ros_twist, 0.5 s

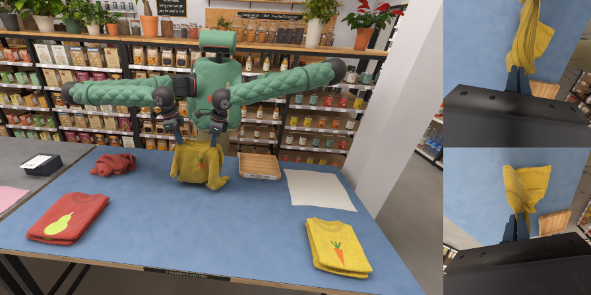R 574 -244 270, -1 27 -96, -97 25 8, 4. L 611 -101 271, -11 -14 -98, -96 25 7, 3. Base. Camera 1421 -214 711, -86 16 -49, 16 99 5

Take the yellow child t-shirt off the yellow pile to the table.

right_twist: {linear: {x: 0.132, y: -0.032, z: -0.117}, angular: {x: 0.02, y: 0.07, z: 0.01}}
right_gripper: {position: 0.006}
left_twist: {linear: {x: 0.131, y: -0.034, z: -0.118}, angular: {x: 0.03, y: 0.07, z: 0.00}}
left_gripper: {position: 0.000}
cmd_vel: {linear: {x: 0.000, y: 0.000}, angular: {z: 0.000}}
